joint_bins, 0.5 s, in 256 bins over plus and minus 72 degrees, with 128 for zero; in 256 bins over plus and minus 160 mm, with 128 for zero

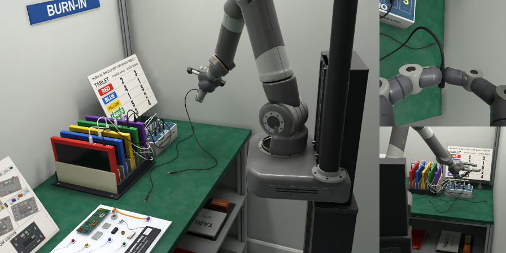R joints 28 13 -28 132 -13 -18 61, 403 -491 272, 44 -64 -63, -19 -75 63, 0, tips 0 -13 158, 30 96 176, 0 10 161, -30 108 170. Torso joints 784. Base. Camera 108 1139 854, 19 -89 -41, -98 -19 -6

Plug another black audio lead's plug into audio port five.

163 166 154 113 121 53 181 0 128 128 128 128 128 128 128 128 128 128 128 128 128 128 128 128
